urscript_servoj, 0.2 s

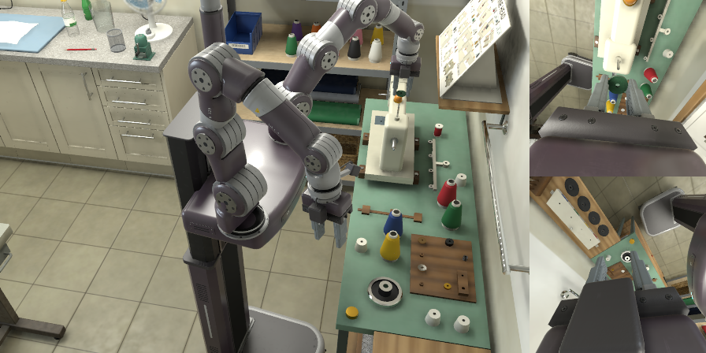R joints 14 -16 7 130 0 51 92, 300 -249 532, 13 -4 -99, -95 27 -14, 44. L joints 55 38 6 84 0 52 -137, 334 571 401, 0 0 -100, 99 14 0, 33. Torso joints 926. Base. Camera 469 -1015 1418, -28 69 -67, 94 35 -4
servoj([0.2474, -0.2735, 0.1208, 2.2708, -0.0080, 0.8869, 1.6036]) # right
rq_move(137) # right
servoj([0.9516, 0.6684, 0.1027, 1.4592, 0.0058, 0.9113, -2.3824]) # left
rq_move(166) # left
set_torso([0.926])
set_base([0.000, 0.000, 0.0000])

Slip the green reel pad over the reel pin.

servoj([0.2466, -0.2735, 0.1207, 2.2705, -0.0083, 0.8872, 1.6044]) # right
servoj([0.9563, 0.6897, 0.1113, 1.4506, 0.0060, 0.8900, -2.3875]) # left
rq_move(178) # left
